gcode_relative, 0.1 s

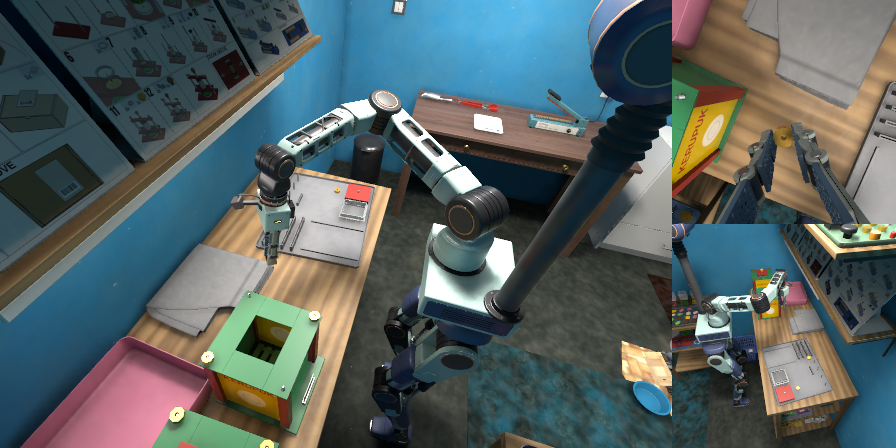R 505 134 233, 7 8 -99, 61 -79 -2, 22. Base. Camera 210 686 928, 16 -71 -68, -96 -28 7

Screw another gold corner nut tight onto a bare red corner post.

G91 G1 X-2.6 Y26.3 Z7.6 A0.2 B-0.3 C3.9 S9.2
